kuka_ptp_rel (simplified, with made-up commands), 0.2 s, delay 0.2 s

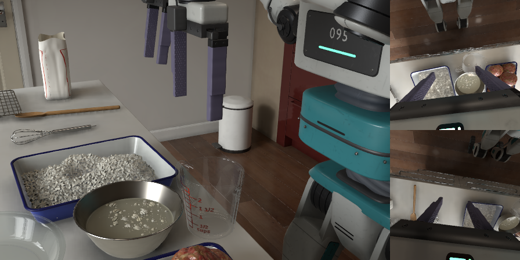R joints -7 119 25 114 -61 85 -148, 388 -358 1107, 16 1 -99, -2 100 1, 78. L joints 110 8 -83 78 108 -103 74, 440 -11 1103, 0 0 -100, 0 100 0, 128. Torso joints 358. Camera 740 623 1332, -39 -84 -38, -91 42 0

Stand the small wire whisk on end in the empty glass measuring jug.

R: PTP_REL {A1 -0.25, A2 -5.87, A3 -2.95, A4 -1.06, A5 -8.79, A6 -6.95, A7 -3.04}
R: GRIP(50.6)
L: PTP_REL {A1 0.02, A2 -0.05, A3 0.01, A4 0.00, A5 0.01, A6 -0.01, A7 0.04}
